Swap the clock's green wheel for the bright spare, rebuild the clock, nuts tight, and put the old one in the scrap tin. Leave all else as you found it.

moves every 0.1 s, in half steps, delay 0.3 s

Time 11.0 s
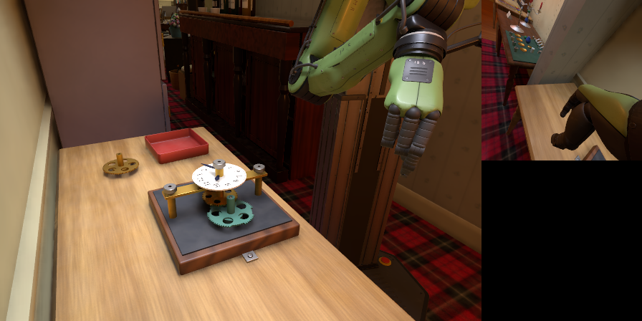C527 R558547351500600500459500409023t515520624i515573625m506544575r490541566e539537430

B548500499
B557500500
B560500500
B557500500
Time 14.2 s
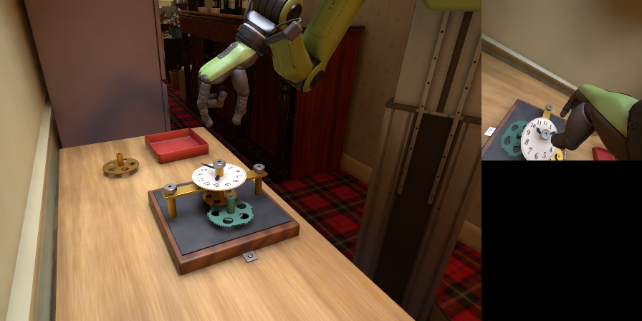C527 R490547395500600500403500474023t515520624i515573625m506544575r490541566e539537460

hold
hold
hold
R500506500498504500500
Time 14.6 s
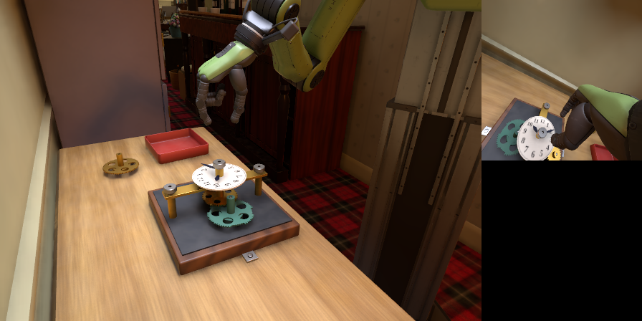C527 R489547397500600500403500476023t515520624i515573625m506544575r490541566e539537461

R500512500494506499500
R498522500490510499500
R498530500486514496500
R498540500482518496500
R496548499478518497500
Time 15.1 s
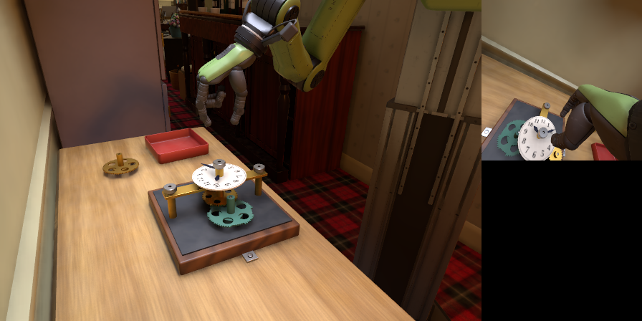C527 R489548396500600498403500478023t515520624i515573625m506544575r490541566e540537462

R496552499476518499500
R496552499476516497500
R498548500482510498500
R498544500488502500500
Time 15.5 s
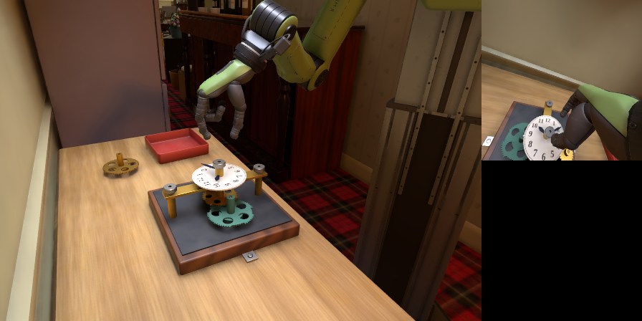C527 R489556396501599486401500489023t515520624i515573625m506544575r490541566e543537467

R498536500494498501500
R500528500
R500516500500498500500
hold
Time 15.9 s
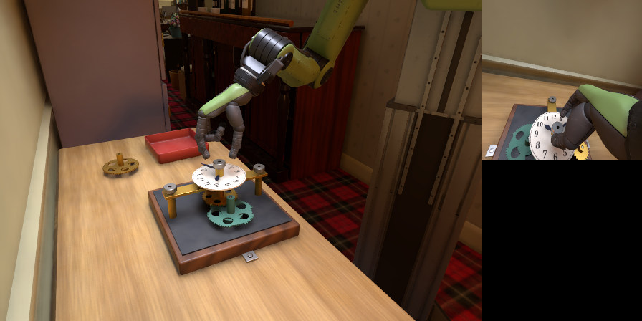C527 R488566395501596473400500496023t515520624i515573625m506544575r490541566e548537473

R500498498
hold
hold
hold
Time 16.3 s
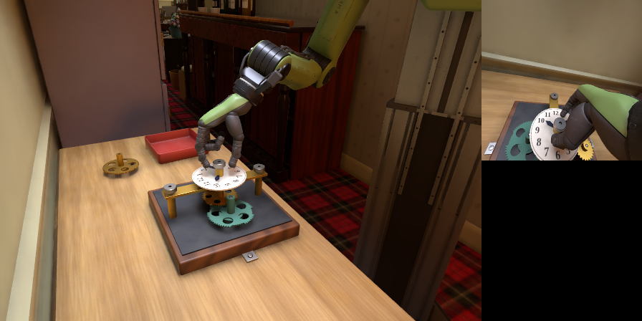C527 R488570395502596472400500495023t515520624i515573625m506544575r490541566e549537474

R500498500
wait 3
Rt500505500i500496500
hold
Rt500505500i500496500
Rt500504500i500496500
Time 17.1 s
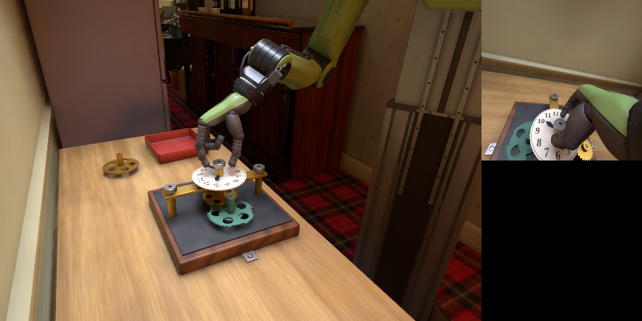C527 R488570395502596472400500495023t515520624i515573625m506544575r490541566e549537473

Rt500504500i500496500
Rt500504500i500496500
Rt500504500i500495500
Rt500499500i500495500
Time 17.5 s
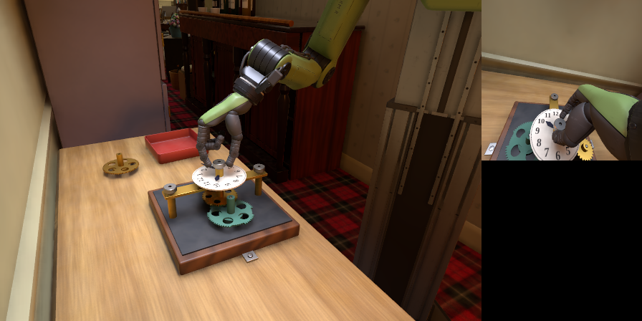C527 R488570395502596472400500495014t515526624i515568625m506543575r490541566e549537473

Rt500501500i500499500
Rt501515496i502486496m500500498r500500498
Rt503530489i505473489m500500497r500500497
Rt504539482i507465482m500500497
R500500500504496501500t504537482m500500497r500500497
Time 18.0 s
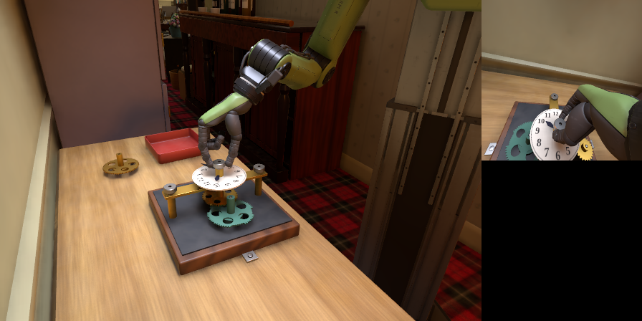C527 R488570395501596472400500495012t515527625i515565626m506543575r490541566e549537473

R500498498512490502500t504538482i507464481m500500497r500500497
R501498496520482503500m500500497
R501498494526474503500t504538482m500500497r500500497
R501498494530466506500
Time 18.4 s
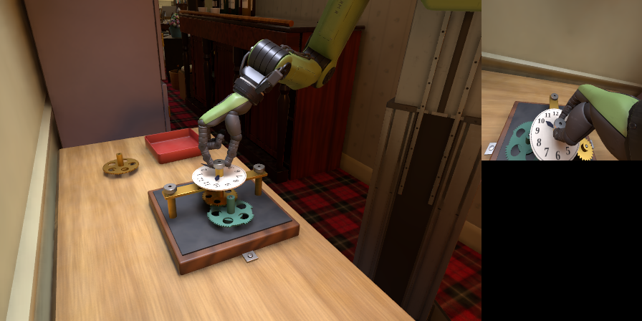C527 R488570395502596473400500494008t515530624i515563625m506544572r490541563e549537473

R501500494529460508500m500500497r500501497
R503500494529456510500
R503500494527454511500m500500497r500501497
R503500494525456513500
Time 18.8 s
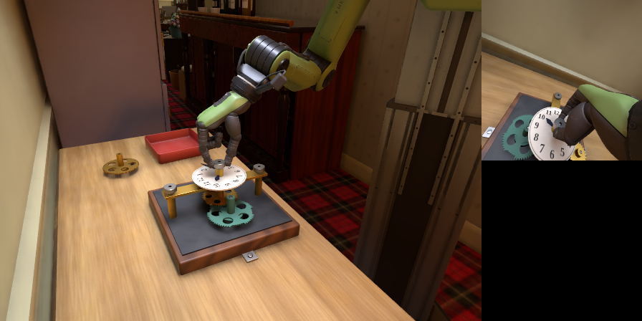C527 R488570395502599490403500476008t515531624i516563625m506544568r490541560e548539468

R504500497521460513500m500500497r500501498
R504500497517466512500
R502500498513472510500
R502500498509482507500
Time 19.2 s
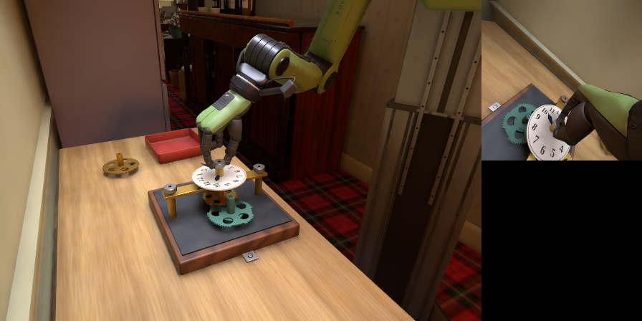C527 R488570395494599509415500448008t515531624i516563625m506544565r490542557e548539465

hold
hold
hold
R495498509500506500500t502520493i503481493m500501500
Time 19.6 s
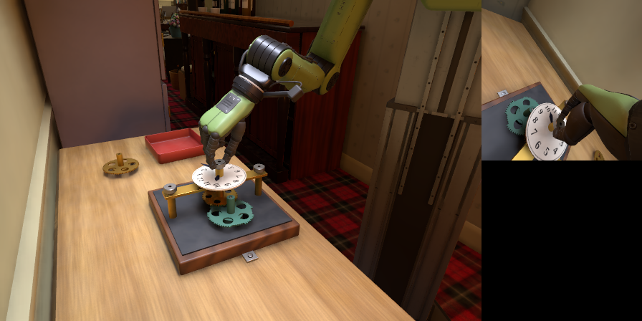C527 R488570395484597517427500432008t515531624i516563625m507544563r490543556e550540465

R488496519500510500500t500499500i500499500m500500501
R490498519t499498500i499501500m500499500
R495500511500506498500t497497500i499502500m500499500
R499500504493514493500t499496500i500503500
